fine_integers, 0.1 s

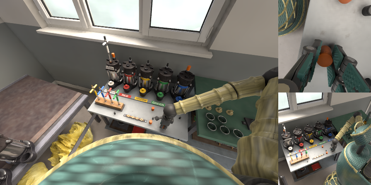R 445 -184 33, -1 0 -100, 97 -26 -1, 22. Base. Camera 127 2 823, 64 2 -77, 3 -100 0
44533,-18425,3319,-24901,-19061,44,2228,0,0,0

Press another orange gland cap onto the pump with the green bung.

44536,-18395,3312,-24910,-19075,25,1263,-4,0,-1
